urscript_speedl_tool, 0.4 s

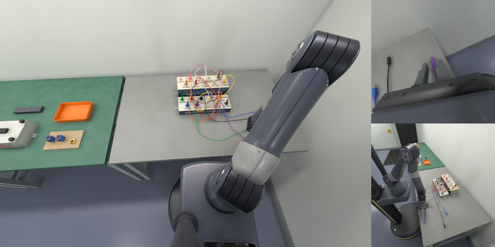R 472 686 284, 74 66 -7, -10 0 -99, 26. Base. Camera 740, 0 87 50, 100 0 0

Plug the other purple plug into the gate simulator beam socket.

speedl(in_tool([-0.012, -0.008, 0.058, -0.02, 0.00, 0.01]), a=5)
rq_move(210)
set_base([0.000, 0.000, 0.000])
